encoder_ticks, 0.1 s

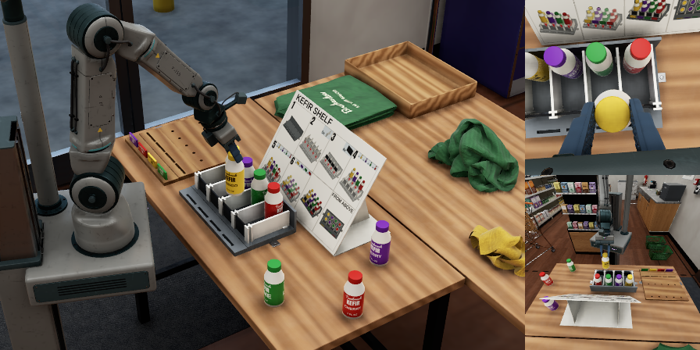R joints 13 1 39 139 -11 17 16, 410 162 234, 38 14 -92, 35 -94 0, 33. Torso joints 567. Base. Camera 150 -1624 1438, 15 80 -58, 98 -19 0
2193,2058,2495,3633,1924,2238,2227,33,567,0,0,2048

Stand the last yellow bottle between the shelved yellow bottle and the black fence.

2085,2099,2515,3602,1721,2273,2527,23,567,0,0,2048
